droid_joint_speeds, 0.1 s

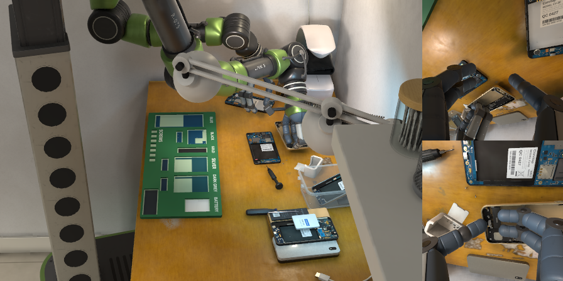R joints -26 15 68 -42 -107 -63, 495 -112 25, -1 -14 -99, 8 99 -14, 13, tips 0 -16 129, 12 15 131, -12 15 131. L joints -24 -8 103 -20 -66 -117, 450 57 62, 1 -28 -96, 87 48 -13, 46, tips 0 32 145, 12 -31 146, -12 -31 146. Torso joints 678. Base. Camera -116 -1398 1054, 23 78 -58, 96 -28 0

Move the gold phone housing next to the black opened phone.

[0.02, -0.02, -0.05, 0.06, 0.12, 0.04, 1.00, 0.000, 0.000, 0.000, 0.000, 0.000, 0.000, 0.000, 0.000, 0.000, 0.00, 0.00, 0.00, 0.00, 0.00, 0.00, 0.63, 0.000, 0.000, 0.000, 0.000, 0.000, 0.000, 0.000, 0.000, 0.000, 0.000, 0.000, 0.000, 0.00]
